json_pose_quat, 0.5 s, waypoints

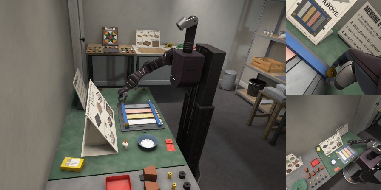R 441 -156 46, 0 1 -100, 100 3 0, 12, tips 10 22 104, 13 55 105, 5 38 52, -9 36 47, -18 35 43. Base. Camera 589 1110 765, -21 -86 -46, -98 20 7
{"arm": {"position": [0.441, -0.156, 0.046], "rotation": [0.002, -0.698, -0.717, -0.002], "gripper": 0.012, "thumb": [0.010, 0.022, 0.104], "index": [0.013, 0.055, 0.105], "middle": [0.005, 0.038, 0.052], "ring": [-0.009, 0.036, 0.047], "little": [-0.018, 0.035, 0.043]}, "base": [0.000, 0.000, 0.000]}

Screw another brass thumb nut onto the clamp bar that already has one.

{"arm": {"position": [0.441, -0.157, 0.046], "rotation": [0.004, -0.768, -0.640, 0.000], "gripper": 0.000, "thumb": [0.020, 0.057, 0.087], "index": [0.020, 0.020, 0.086], "ring": [-0.009, 0.035, 0.047]}}
